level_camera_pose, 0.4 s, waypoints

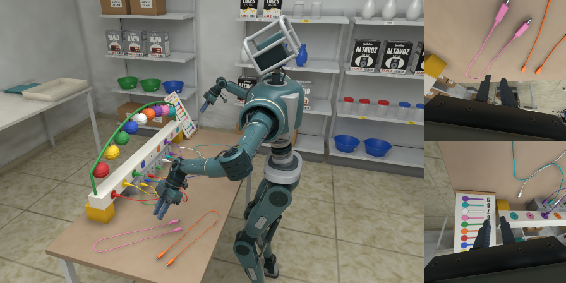R -65 687 1756, -56 82 -4, 7 0 -100, 22. L -215 784 901, -45 82 -36, 64 1 -77, 22. Base. Camera 890, 0 46 89, 100 1 0
R484672689444582496507500400022 L446696475455582464564501423022 B500500500

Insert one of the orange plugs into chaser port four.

R484672689443582497506500400022 L451702453463582455578501438022 B499500500
